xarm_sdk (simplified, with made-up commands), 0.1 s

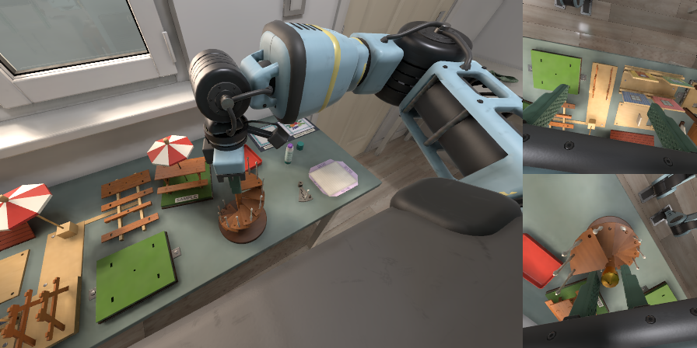R 423 -87 198, 0 0 -100, -94 34 0, 30. L 324 389 291, 0 0 -100, 0 100 0, 110. Base. Head -26 51. Camera 183 -33 522, 56 -27 -78, -43 -90 0
right.set_servo_cartesian([422.6, -86.5, 197.9, 180.0, 0.1, -109.9])
right.set_gripper_position(234)
left.set_servo_cartesian([323.9, 388.9, 290.8, 180.0, 0.3, -179.9])
left.set_gripper_position(850)
base.move(0.0, 0.0, 0.0)
head.move(-25.6, 51.4)

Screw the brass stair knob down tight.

right.set_servo_cartesian([422.5, -86.8, 197.8, 180.0, 0.1, -110.0])
right.set_gripper_position(95)
left.set_servo_cartesian([323.6, 388.8, 290.3, 180.0, 0.2, -179.9])
base.move(-0.1, -0.1, 0.0)
